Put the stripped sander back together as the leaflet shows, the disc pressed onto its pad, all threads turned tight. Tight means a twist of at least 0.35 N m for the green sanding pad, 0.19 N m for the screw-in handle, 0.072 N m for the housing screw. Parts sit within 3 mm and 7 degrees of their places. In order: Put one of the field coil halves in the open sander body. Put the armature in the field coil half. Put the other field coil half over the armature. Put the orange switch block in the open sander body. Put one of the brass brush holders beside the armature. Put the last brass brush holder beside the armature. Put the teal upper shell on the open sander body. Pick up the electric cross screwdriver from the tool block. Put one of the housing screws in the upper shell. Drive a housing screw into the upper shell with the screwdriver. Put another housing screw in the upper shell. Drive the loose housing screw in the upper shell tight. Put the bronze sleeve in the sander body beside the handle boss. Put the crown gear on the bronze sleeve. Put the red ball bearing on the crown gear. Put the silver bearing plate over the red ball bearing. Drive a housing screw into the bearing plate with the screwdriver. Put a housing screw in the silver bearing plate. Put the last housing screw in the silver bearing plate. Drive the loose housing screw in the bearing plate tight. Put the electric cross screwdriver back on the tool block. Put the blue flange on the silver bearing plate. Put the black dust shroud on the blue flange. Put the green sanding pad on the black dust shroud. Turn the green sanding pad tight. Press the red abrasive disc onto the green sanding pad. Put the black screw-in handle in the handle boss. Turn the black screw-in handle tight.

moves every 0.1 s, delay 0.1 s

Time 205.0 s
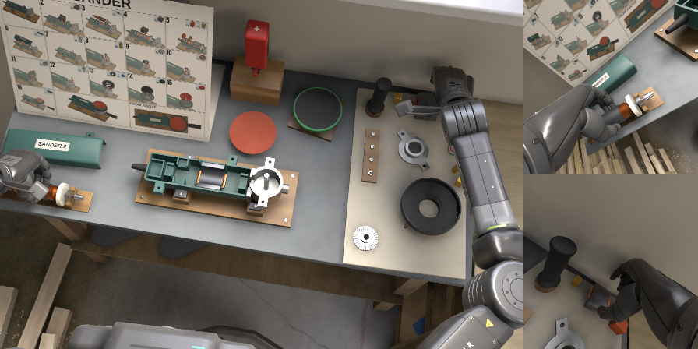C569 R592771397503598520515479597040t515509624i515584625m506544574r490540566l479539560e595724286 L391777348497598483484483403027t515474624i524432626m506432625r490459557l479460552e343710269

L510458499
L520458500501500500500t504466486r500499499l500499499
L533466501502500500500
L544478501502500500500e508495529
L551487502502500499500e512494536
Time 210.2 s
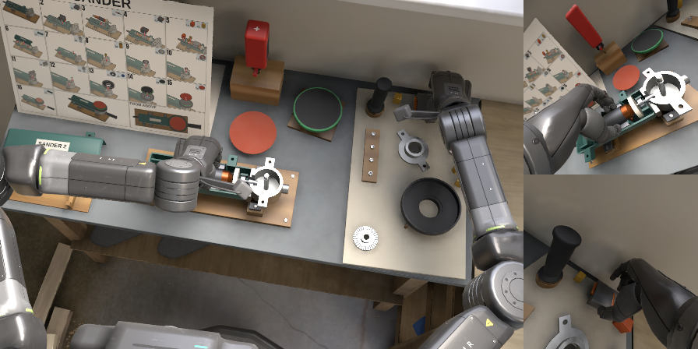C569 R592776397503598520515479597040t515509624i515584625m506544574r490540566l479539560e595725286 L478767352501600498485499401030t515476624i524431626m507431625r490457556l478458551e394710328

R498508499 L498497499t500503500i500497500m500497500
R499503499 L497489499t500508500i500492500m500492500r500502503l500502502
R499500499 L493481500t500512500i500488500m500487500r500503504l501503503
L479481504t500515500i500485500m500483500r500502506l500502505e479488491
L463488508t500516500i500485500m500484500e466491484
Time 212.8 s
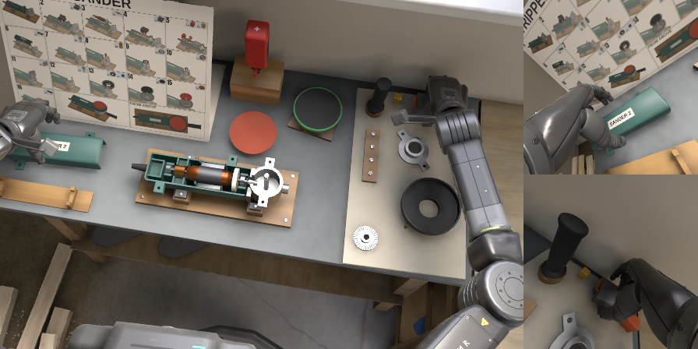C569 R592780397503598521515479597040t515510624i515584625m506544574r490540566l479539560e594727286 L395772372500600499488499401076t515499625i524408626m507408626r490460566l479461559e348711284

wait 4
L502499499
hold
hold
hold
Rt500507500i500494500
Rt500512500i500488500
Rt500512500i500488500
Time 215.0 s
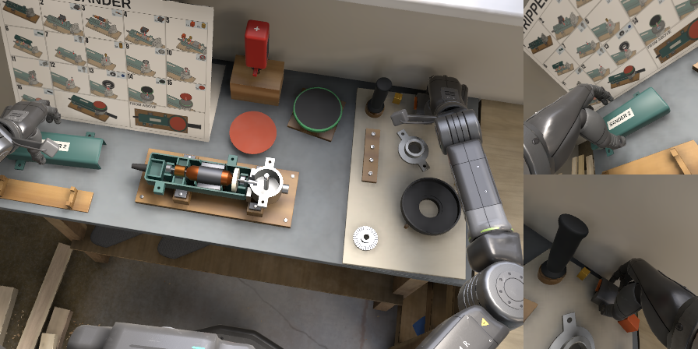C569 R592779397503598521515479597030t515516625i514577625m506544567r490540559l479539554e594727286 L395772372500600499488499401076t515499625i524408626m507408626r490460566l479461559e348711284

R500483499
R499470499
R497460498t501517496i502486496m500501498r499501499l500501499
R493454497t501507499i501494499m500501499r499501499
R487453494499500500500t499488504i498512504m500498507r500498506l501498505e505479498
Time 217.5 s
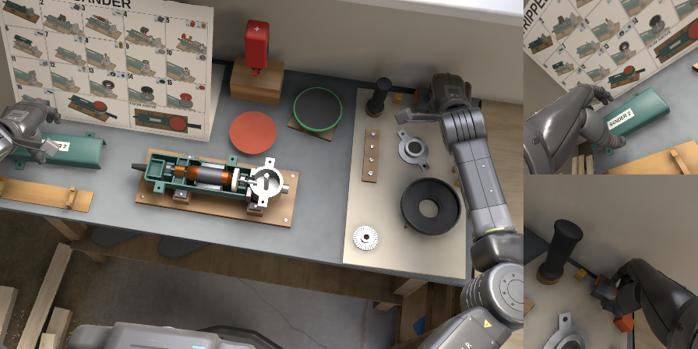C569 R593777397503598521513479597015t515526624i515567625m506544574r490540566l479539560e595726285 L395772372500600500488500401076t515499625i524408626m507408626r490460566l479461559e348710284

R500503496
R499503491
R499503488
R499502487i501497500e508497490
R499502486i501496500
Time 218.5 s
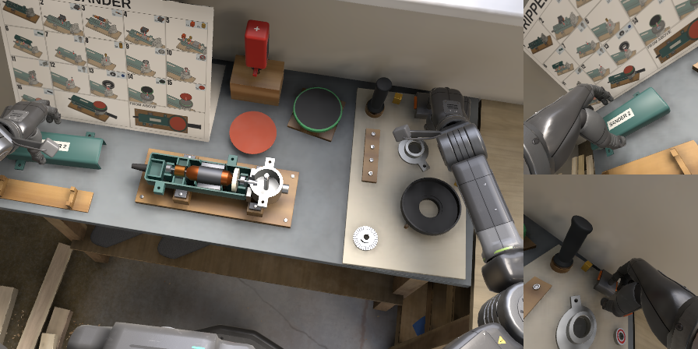C569 R591777388503598522513478597017t515526624i515571626m506544575r490540566l479539560e601726278 L395772372500600499488499401076t515499625i524408626m507408626r490460566l479461559e348710284

R500503491
Ri500493498
R500498497i501493498
R501491497
R501481498
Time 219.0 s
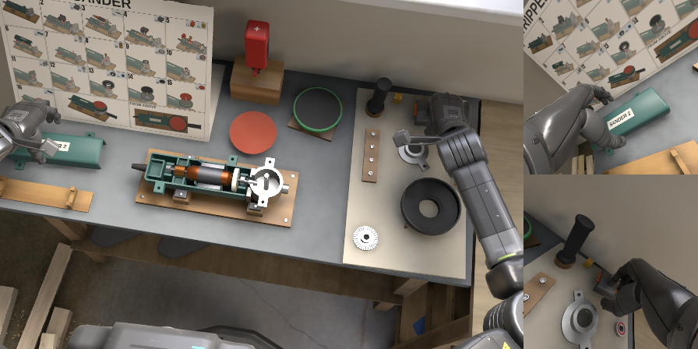C569 R591777386503598521513479597014t515526624i515565624m506544575r490540566l479539560e602726275 L395772372500600499488499401076t515499625i524408626m507408626r490460566l479461559e348710284

R500473499i500502501
R499475498i499504501
R500481499i499504501
R501489499
hold
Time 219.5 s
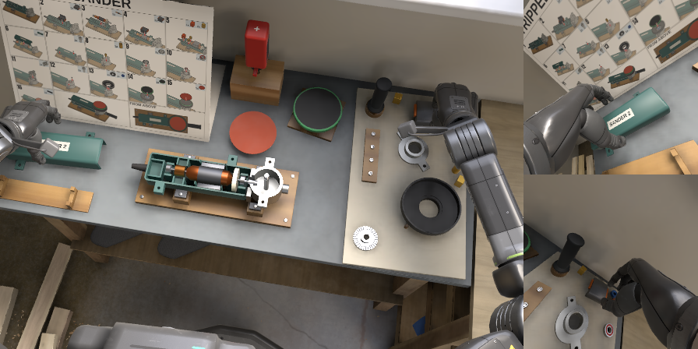C569 R591766386503598521513479597015t515526624i515566625m506544575r490540566l479539560e603722275 L395772372500600500488500401076t515499625i524408626m507408626r490460566l479461559e348710284

Ri500501500
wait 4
Ri500501501
Rt500494501i500507502m499500506
Rt499482502i501517502m499504524
Rt500470500i504525500m498528544
Rt500469498i505531497m497551544
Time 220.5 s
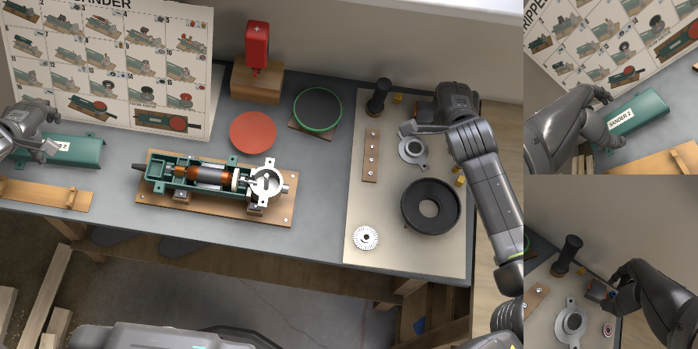C569 R591766385503598521513479597025t515520626i515575627m506543583r490540566l479539560e603722275 L395772372500600499488499401076t515499625i524408626m507408626r490460566l479461559e348710284

Rt501478497i506522497m498553526
Ri505511498m503537507
Rt500496499i503503499m503518499
hold
R500497497t500503501i501497501m501496499
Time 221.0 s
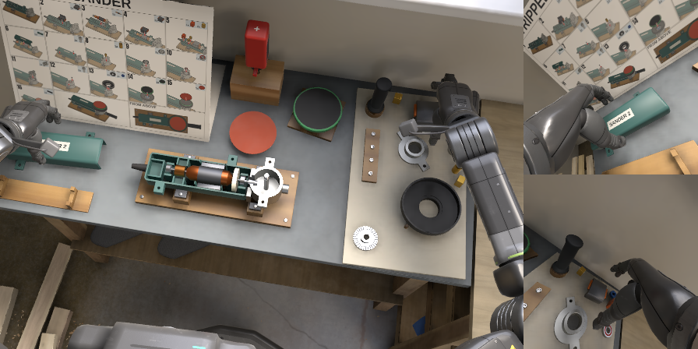C569 R591766385503598521513479597096t515488623i523605624m505603626r490540566l479539560e603722275 L395772372500600499488499401076t515499625i524408626m507408626r490460566l479461559e348710284

R498493490t500509502i501492501m501489500
R497488483t500511501i500489500m500488500e509492486
R496484477t500511500i500492499m500488500
R497485478499500500500t500510500m500489500
R498494491498499500500t500510500i500495499m500495500
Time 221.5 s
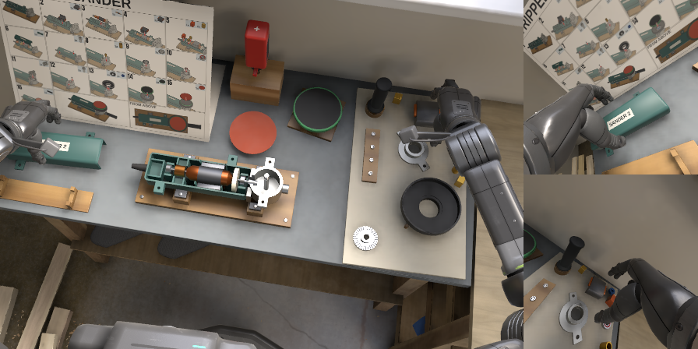C569 R590762380503598521513479597078t515499625i523592626m506592625r490540566l479539560e607719270 L395772372500600499488499401076t515499625i524408626m507408626r490460566l479461559e348710284

R500506508496499501500t500506500m500496500
R502516523495499501500t500504500i500495500
R504520530495499500500t500501500i500499500
R504521530496499500500t500507500i500496500m500495500r500501498l500500499
R504518525497499500500t500501500i500498500m500499500r500501500l501500500
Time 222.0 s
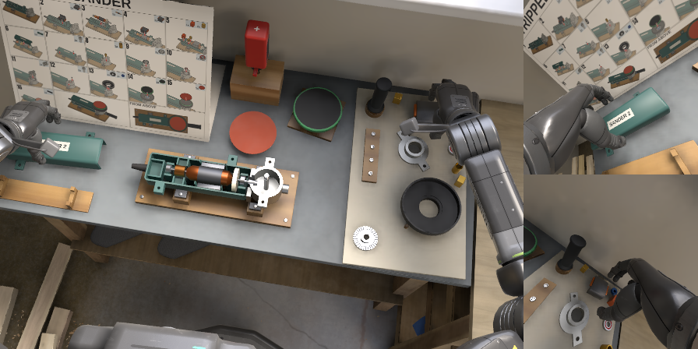C569 R590766385502599514512486598063t515508625i523586625m506585625r490540566l479539560e603720277 L395772372500600499488499401076t515499625i524408626m507408626r490460566l479461559e348710284

R503512517498500500500t500507500i500496500m500497500r500500499l500500499
R502506510t500498500i501500500m500502500r500500501l500500501
R501502504500500500500
Ri500501500
hold
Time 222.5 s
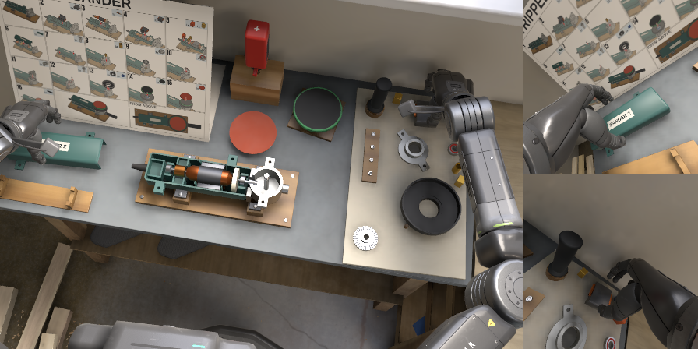C569 R592772393501599510511490599058t515511625i524584625m506584625r490540566l478539560e595723286 L395772372500600499488499401076t515499625i524408626m507408626r490460566l479461559e348710284

hold
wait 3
R501505499
R501511499
R501515499
R500515500
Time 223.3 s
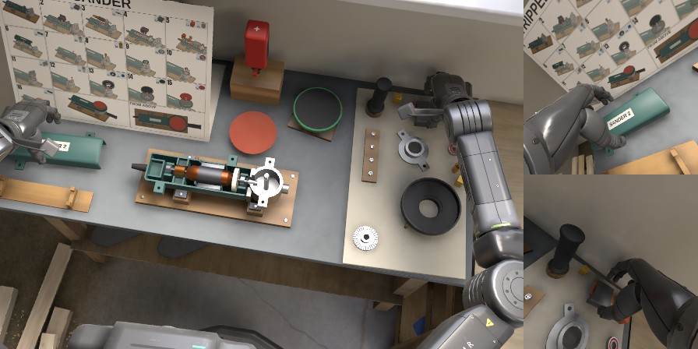C569 R592775393501599510511490599060t515510625i524584625m506584625r490540566l478539560e595724286 L395772372500600499488499401076t515499625i524408626m507408626r490460566l479461559e348710284

R500514499
R500509499
hold
R500500499
hold
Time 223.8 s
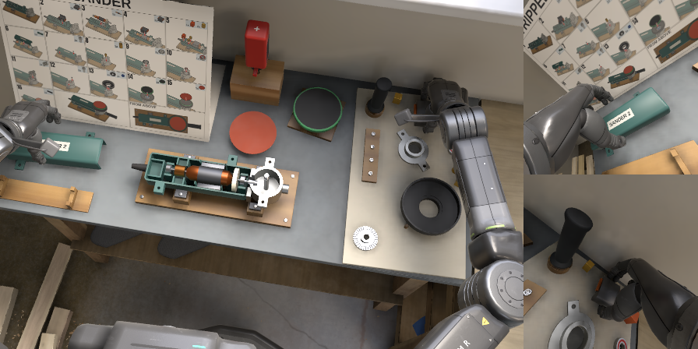C569 R592781393501599510511490599060t515510625i524584625m506584625r490540566l478539560e594727286 L395772372500600499488499401076t515499625i524408626m507408626r490460566l479461559e348710284

hold
Rt500506500i500494500m500494500
Rt500511500i500489500m500489500
Rt500512500i500488500m500488500
Rt500499500i500495500m500495500
Rt500508499i500498500m500498499r500500499l500500499
Rt501518497i499495499m500495498r500500497l501500497
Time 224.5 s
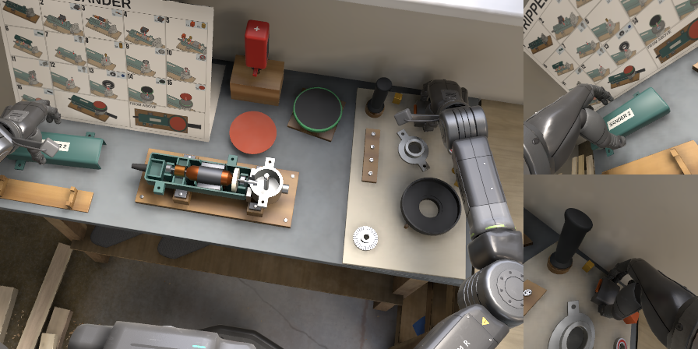C569 R592781393501599510511490599050t515512625i524577626m506577626r490540566l478539560e594727286 L395772372500600499488499401076t515499625i524408626m507408626r490460566l479461559e348710284

Rt502525495i499492498m500493497
Rm500491497r500500497
Rt502523495i499488498m499488497r500500497l501500497
Ri499487498r500500497
Rr500500497
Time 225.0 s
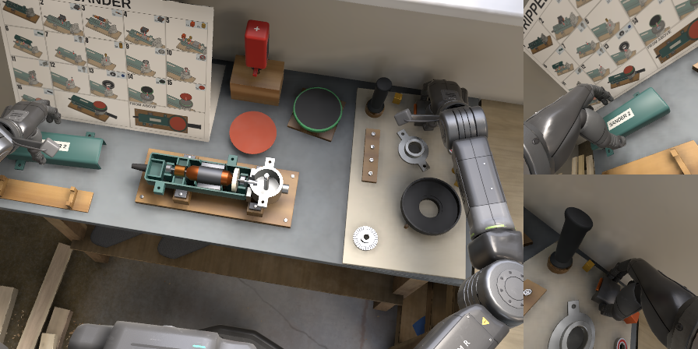C569 R592781393501599510511490599047t515516624i524578625m506578625r490540562l479539556e594727286 L395772372500600499488499401076t515499625i524408626m507408626r490460566l479461559e348710284

Rr500500497l500500498
hold
Rm500488497r500501497l500500498
hold
hold
R500498499r499501499l500501499
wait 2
R500487499r500501499l500501499e502491500
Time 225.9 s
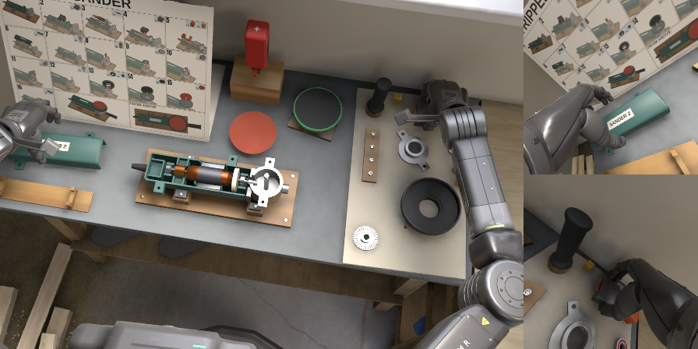C569 R592781393501599510511490599047t515516624i524577625m506577625r490541557l479540552e594727286 L395772372500600499488499401076t515499625i524408626m507408626r490460566l479461559e348710284

R499475499
R498462498
R495456497
R490452496
R483455493
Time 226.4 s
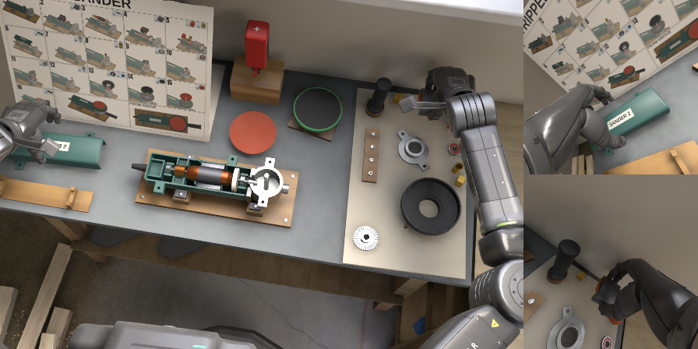C569 R590765393501599511511489599047t515516624i524577625m506577625r490542556l478541551e596720286 L395772372500600499488499401076t515499625i524408626m507408626r490460566l479461559e348710284

R473461489
R465467487499501500500e502484499
R458477484e501487500
R453485483
R451495482499500501500
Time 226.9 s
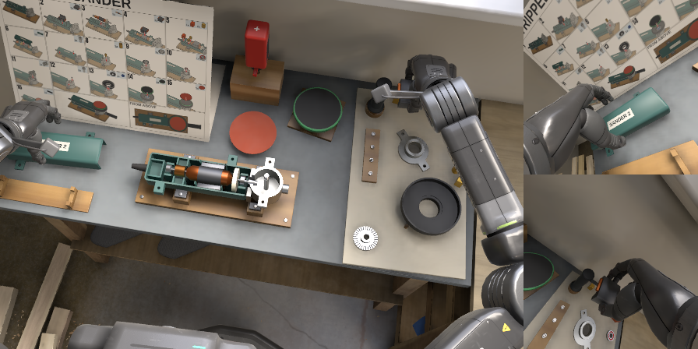C569 R573749387502599510512490599047t515516624i524577625m506577625r490542556l478541551e598712284 L395772372500600499488499401076t515499625i524408626m507408626r490460566l479461559e348710284

R450499482499501501500
R450503481
R450503481498501500500e489499513
R449503481e487498515
R450503482e485499516
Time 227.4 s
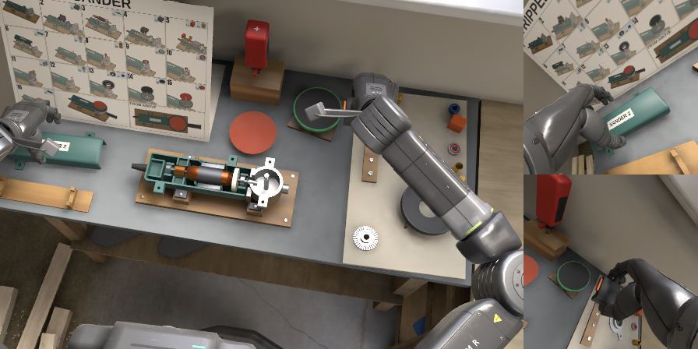C569 R547749377501600508513492599047t515516624i524577625m506577625r490542556l478541551e595713288 L395772372500600499488499401076t515499625i524408626m507408626r490460566l479461559e348710284

R450504481499500501500e483501517
R450503481
R449503481499501500500
R450503481499501500500
R450503481
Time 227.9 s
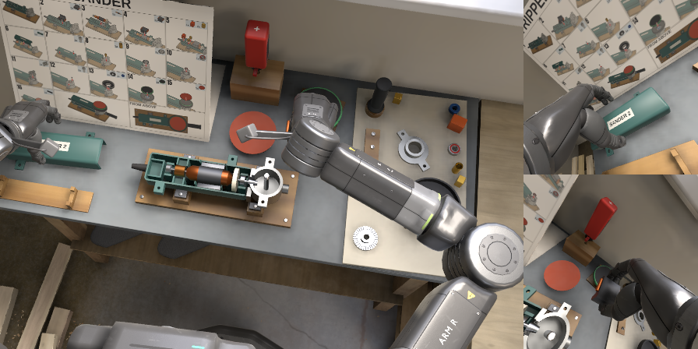C569 R519752368501600507515493599047t515516624i524577625m506577625r490542556l478541551e585713297 L395772372500600499488499401076t515499625i524408626m507408626r490460566l479461559e348710284

R451503481499500501500e468500521
R451503481498501501500e464498521
R450503481e461500520
R450503481e457502519
R452504482499500500500e458503516
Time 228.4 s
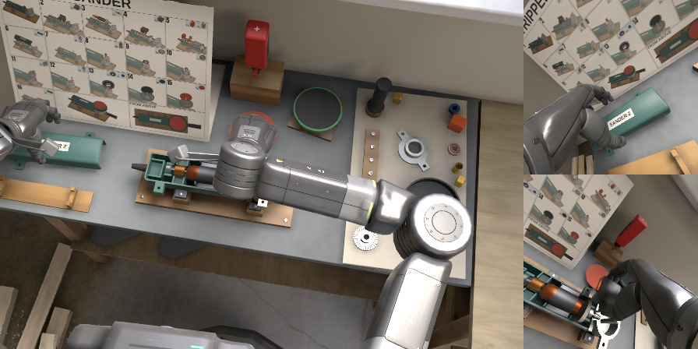C569 R493755358501600504516496599047t515516624i524577625m506577625r490542556l478541551e567714308 L395772372500600500488499401076t515499625i524408626m507408626r490460566l479461559e348710284

R463506486e465504511
R476510490e476505506
R488512494
R497511497
R501506499
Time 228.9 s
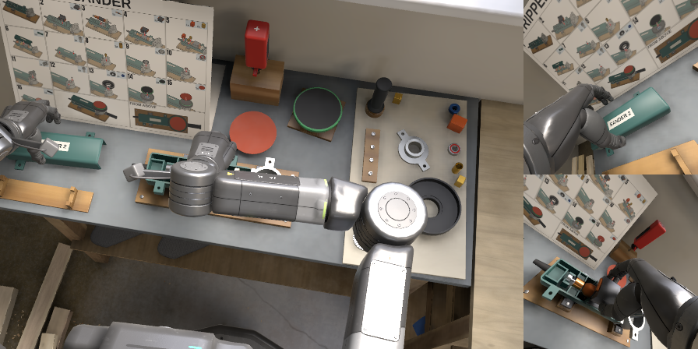C569 R478760353501600504516496599047t515516624i524577625m506577625r490542556l478541551e552717313 L395772372500600499488499401076t515499625i524408626m507408626r490460566l479461559e348710284

hold
hold
R501498498500501500500
hold
hold
hold
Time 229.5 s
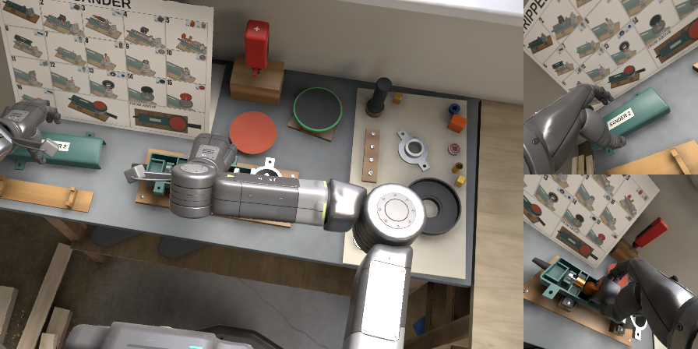C569 R478761352501600503517496599047t515516624i524577625m506577625r490542556l478541551e552718313 L395772372500600499488499401076t515499625i524408626m507408626r490460566l479461559e348710284

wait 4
R503500499502499500500
R505501498504499501500
R504501498
R502501499502500500500
R501502499
R500503499
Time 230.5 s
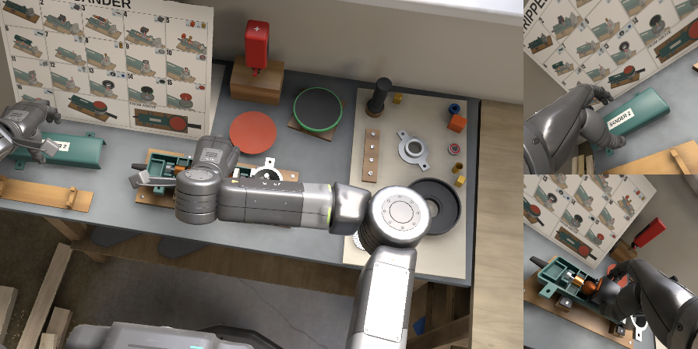C569 R479762353500600507516493598047t515516624i524577625m506577625r490542556l478541551e554718313 L395772372500600499488499401076t515499625i524408626m507408626r490460566l479461559e348710284

R501504499
R501506499
R501505498
R501502499
R501499499
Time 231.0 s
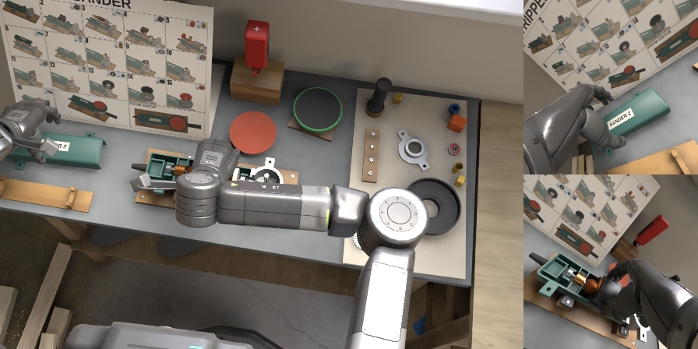C569 R479765352500600508516492598047t515516624i524577625m506577625r490542556l478541551e554720312 L395772372500600499488499401076t515499625i524408626m507408626r490460566l479461559e348710284

hold
hold
R501499499t501512499i499494500m500494499
Rt499500500i500499500m500499500
Rt500499500i500501500m500501500
Rt500499500i500502500m500502500
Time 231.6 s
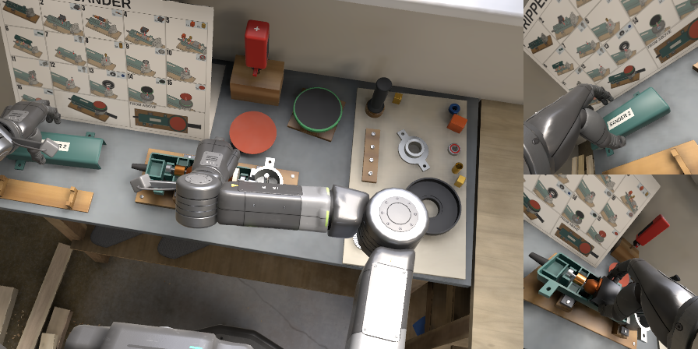C569 R479766353500600508516492598051t515513624i524578625m506578625r490542556l478541551e554720312 L395772372500600499488499401076t515499625i524408626m507408626r490460566l479461559e348710284

Rt500499500i500503500m500503500
Rt500498500i500503500m500503500
Rt500496500i500504500m500504500r500500503l500500502
Rt500497500r500499504l500499503
Rr500498508l501498506
Ri500501500m500501500
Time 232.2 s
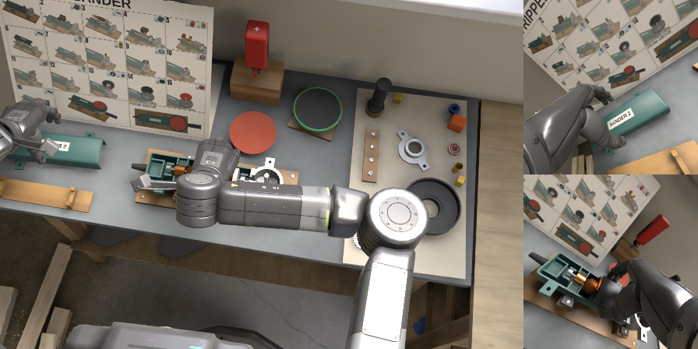C569 R479766353500600508516492598059t515510625i524583626m506583625r490541559l478541553e554720312 L395772372500600499488499401076t515499625i524408626m507408626r490460566l479461559e348710284

Rl500500503
Rr500500502l500500502
Rr500500502l500500502
Rt500501500
R500495499
R500488499
R501484499
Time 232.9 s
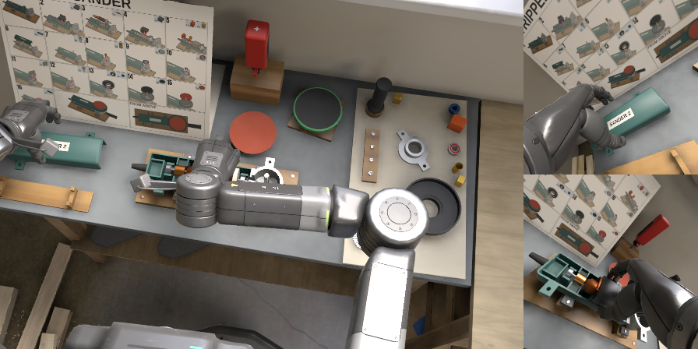C569 R479765353500600508516492598059t515510625i524583626m506583625r490540566l479539559e554720312 L395772372500600499488499401076t515499625i524408626m507408626r490460566l479461559e348710284

R501485498
R501489499
hold
hold
hold
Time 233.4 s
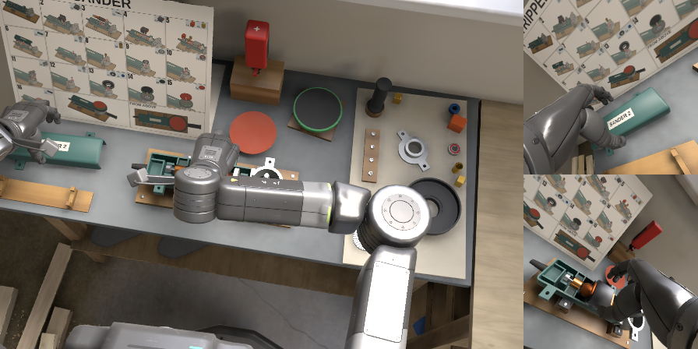C569 R479759353500600508516492598059t515510625i524583626m506583625r490540566l479539559e554718313 L395772372500600499488499401076t515499625i524408626m507408626r490460566l479461559e348710284

Rt500499500i500502500
Rt500495501i498507501m499490497
Rt500487500i495515500m498470481
Rt500482499i494518499m499463462
Rt500483498i493514497m501472458
hold
Ri498503499
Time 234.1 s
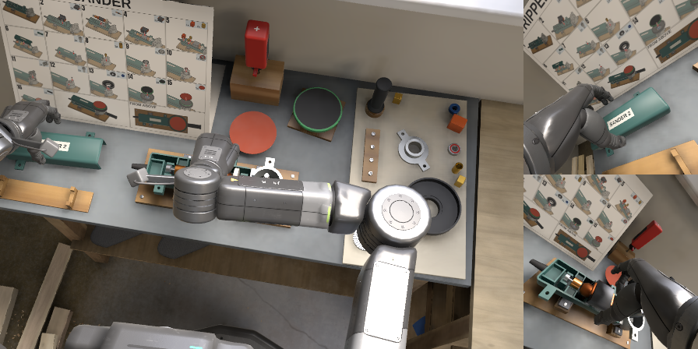C569 R479759353500600508516492598067t515492624i517603625m505546590r490540566l479539559e554718313 L395772372500600499488499401076t515499625i524408626m507408626r490460566l479461559e348710284

Rm500499494
Rm500501495
hold
R501493499t500510502i500495502
R502482499t500516502i500489502e501488501
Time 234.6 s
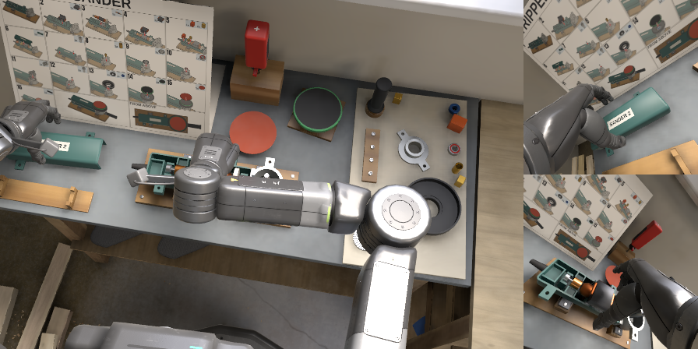C569 R479759353500600508516492598072t515488623i515606624m506544574r490540566l479539559e554718313 L395772372500600499488499401076t515499625i524408626m507408626r490460566l479461559e348710284

R508472500501503501500t500515501i500489501e503483501
R519467503502508502500t500510500i500488500e511483498
R531474506503512503500t500509499i500489499
R540488509504516503500t500512500i500488500
R545502510505518503500t500512500i500487500
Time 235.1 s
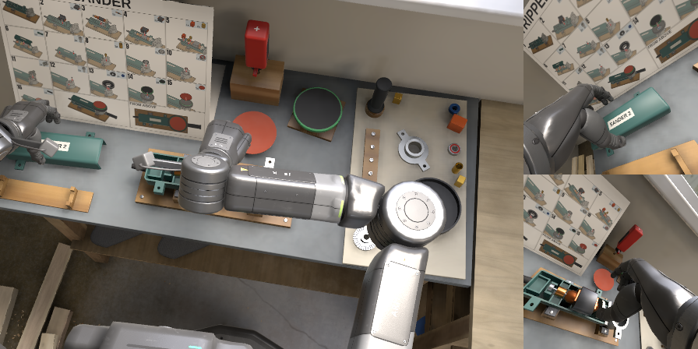C569 R486747354499599511526490596045t515506625i515589625m506544574r490540566l479539559e559711312 L395772372500600500488500401076t515499625i524408626m507408626r490460566l479461559e348710284

R546506510505519503500t500503500i500496500
R545507510505518503500t500509499i500490499m500500498r500500498l500500499e524506489
R544508510505518503500t500501500i500497500m500499500r499500500l500500501e522505489
R545507510505519503500t500498500i499500500r500500501e520507489
R545508509505519503500t500506499i500493499m500499500r500501500l501500500e519508488
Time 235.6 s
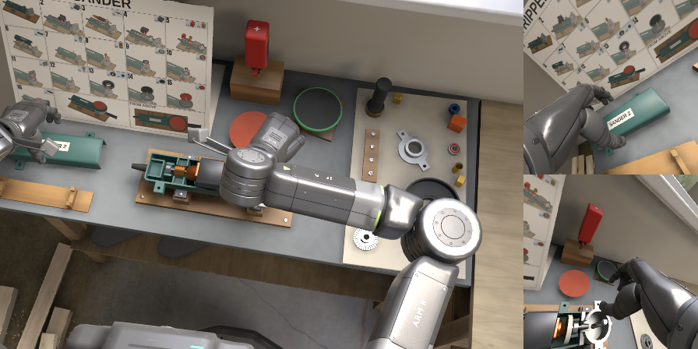C569 R512750361498598521559485579026t515519624i515575625m506543573r490540565l478539559e574715305 L395772372500600499488499401076t515499625i524408626m507408626r490460566l479461559e348710284

R545507510505518503500t499500500i499500500m500500501r500500501l501500500e518508488
R544508510505518503500t500501500e516507489
R544508510505519503500i500504501e515507489
R544507510505519503500e513507489
R545507510505518503500t500499500e513506489
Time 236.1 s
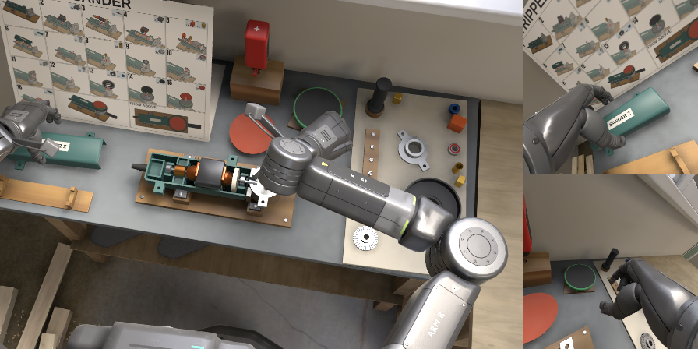C569 R535755368501596529583483553026t515519624i515576625m506543574r490540567l479539560e582719299 L395772372500600500488499401076t515499625i524408626m507408626r490460566l479461559e348710284

R544507510506518503500
R544508510505518503500r500500499
R544507510505519504500
R544508510505519504500
R544508510506518503500e504503496
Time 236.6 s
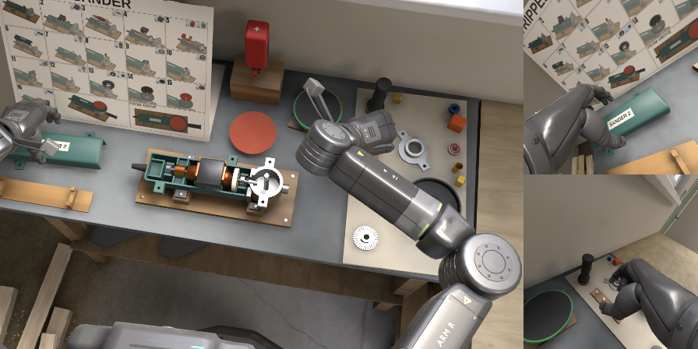C569 R556759373505593536596485525027t515518624i515576625m506543574r490540566l479539560e586722295 L395772372500600499488499401076t515499625i524408626m507408626r490460566l479461559e348710284

R544507510506518503500e503501497
R544507510505518503500
R543507510505518503500
R544508510505518503500
R544507510505518503500
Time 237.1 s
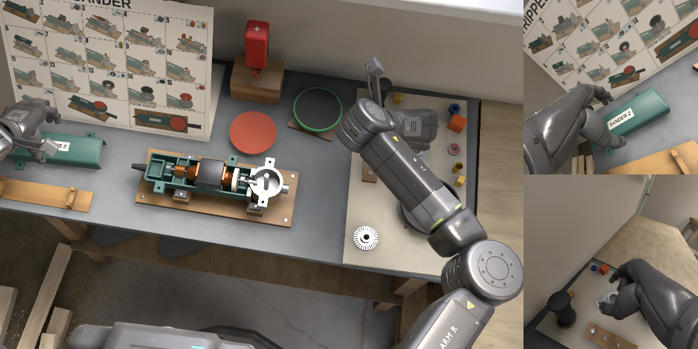C569 R579763379513590542599490490027t515518624i515576625m506543574r490540566l479539560e587725294 L395772372500600500488500401076t515499625i524408626m507408626r490460566l479461559e348710284

R543507510505518503500
R543507510505518503500e489499510
R540509510505517503500e485497513
R531510508504513502500
R516512503503507501500
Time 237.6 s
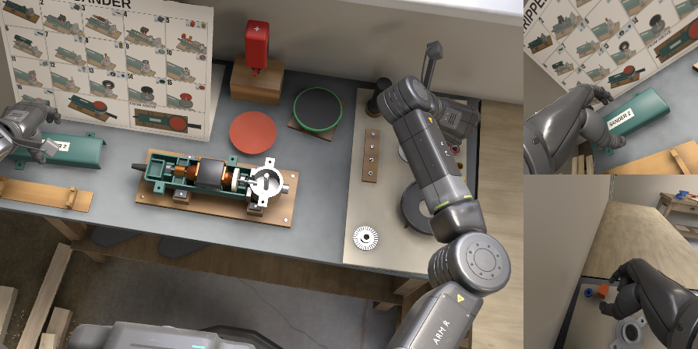C569 R602768386522587544591498458027t515518624i515576625m506543574r490540566l479539560e582725298 L395772372500600499488499401076t515499625i524408626m507408626r490460566l479461559e348710284

R505510500
hold
R500500499
hold
hold
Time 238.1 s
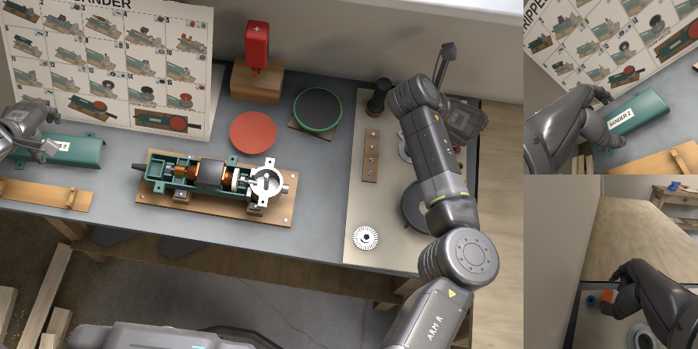C569 R606772387524586544588500453027t515518624i515576625m506543574r490540566l479539560e580727299 L395772372500600499488499401076t515499625i524408626m507408626r490460566l479461559e348710284

R500499499
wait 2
R500506498
R500513498
R501515498
R501511499
R500506499
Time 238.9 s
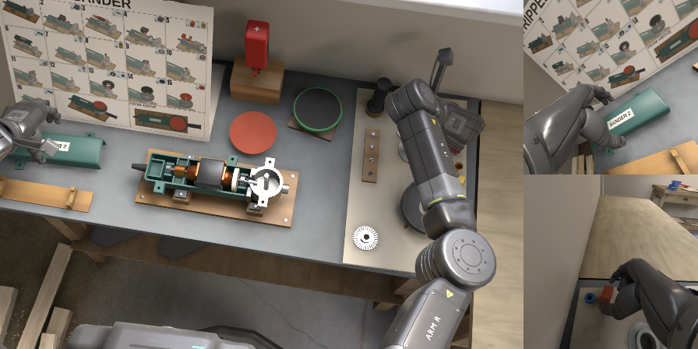C569 R606776386524586544588500453027t515518624i515576625m506543574r490540566l479539560e579729299 L395772372500600499488499401076t515499625i524408626m507408626r490460566l479461559e348710284

R500501499
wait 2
Rt500506500i500494500
Rt500511500i500489500
Rt500512500i500488500
Rt500511500i500487500
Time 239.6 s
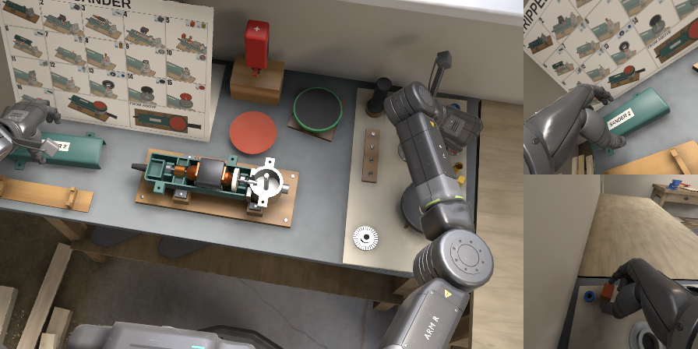C569 R606778386524586544588500453017t515525624i515569626m506543574r490540566l479539560e579730299 L395772372500600499488499401076t515499625i524408626m507408626r490460566l479461559e348710284

Rt500500499i500497499
Rt501506498i501492497m500500498r500500499l500500499
Rt501512496i502487495m500500497r500500497l500500497
Rt502515496i502487496
Rt501516496i502487496m500500497r500500497l501500497
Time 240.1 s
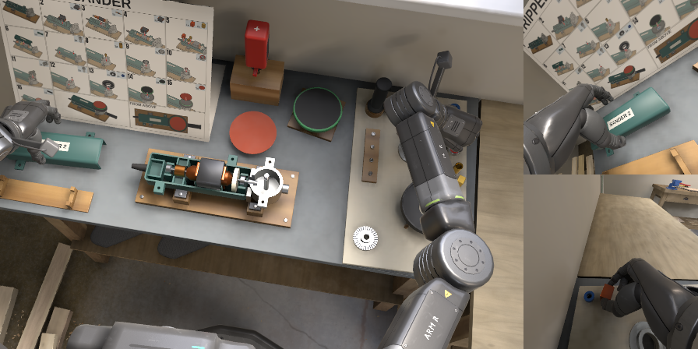C569 R606778386524586544588500453014t515526624i515566625m506543573r490540565l479539558e579730299 L395772372500600499488499401076t515499625i524408626m507408626r490460566l479461559e348710284

Rm500500497r500500497l501501498
Rt501515496m500500497l501501498
Rm500500497r500500497l500500498
hold
Rm500500497r500501497l500500498
hold
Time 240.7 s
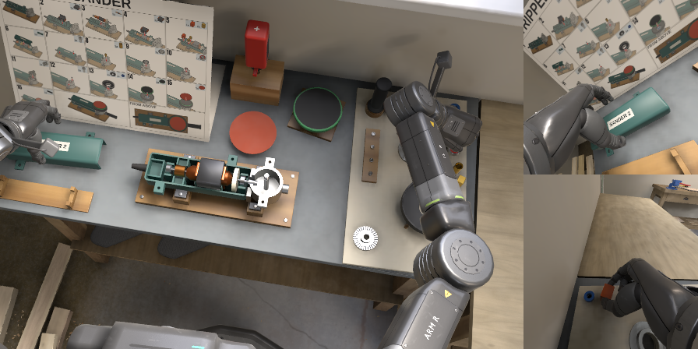C569 R606778386524586544588500453013t515527624i515566625m506543567r490540560l479540554e579730299 L395772372500600499488499401076t515499625i524408626m507408626r490460566l479461559e348710284

R497496498500499500500i502486496m500500497r500501498l500501498
R492490497500497500500
R480486495500493500500
R466487492500488500500m500501498r500501499l500501499
R455489489500484500500e516499488
